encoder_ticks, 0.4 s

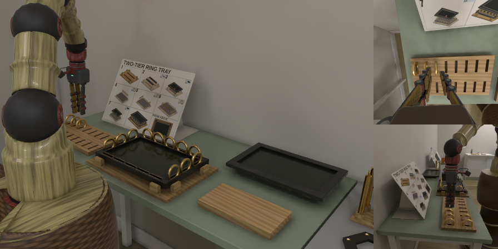R joints -50 36 24 66 2 52 45, 482 562 85, -1 4 -100, 7 -100 -4, 24. Torso joints 248. Base. Camera -325 -807 635, 68 63 -37, 69 -73 2
1474,2457,2326,2794,2075,2643,2563,24,248,0,0,2048

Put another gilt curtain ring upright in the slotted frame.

1474,2462,2332,2794,2079,2623,2559,24,248,0,0,2048
